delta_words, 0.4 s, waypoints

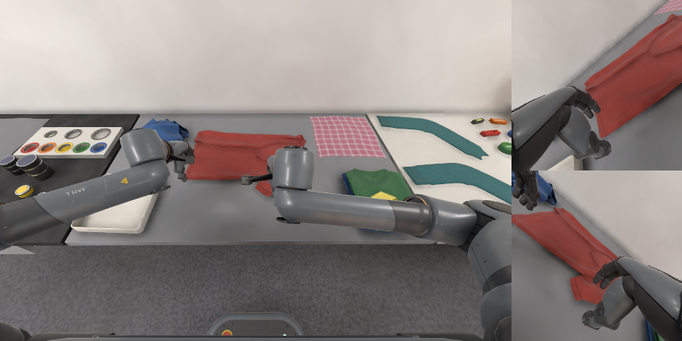R 54 477 348, 1 100 0, -1 0 100, 55, tips 16 11 124, 27 82 125, 6 83 125, -16 83 121. L -219 493 421, 0 100 1, 0 1 -100, 55, tips 16 -11 124, 27 -83 124, 6 -83 124, -16 -83 121. Base. Head 0 50. Camera 1333, 0 77 64, 100 0 0

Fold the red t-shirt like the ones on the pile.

R right 13 down 18 away 9 tipaway 0 close 1t500500500i500499500m500500500r500500500 L right 1 down 10 near 3 tipaway 0 close 1t500500500i500500500m500501500r500501500 B500500500
